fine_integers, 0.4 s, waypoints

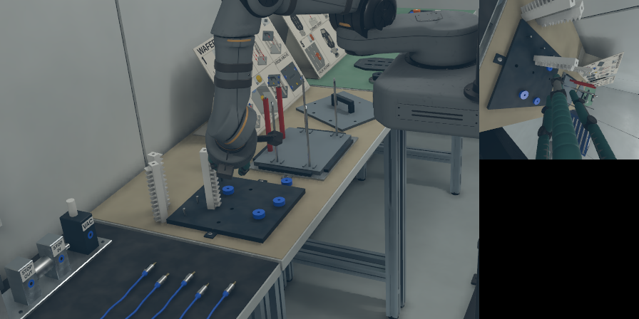R 471 184 143, 43 -63 -64, 81 -5 58, 48. Base. Camera -254 1369 841, 46 -77 -45, -88 -46 -10
47076,18444,14321,18111,13717,-565,4794,0,0,0

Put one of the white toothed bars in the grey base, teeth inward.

53593,20246,17092,22615,12427,586,5198,3,-3,0
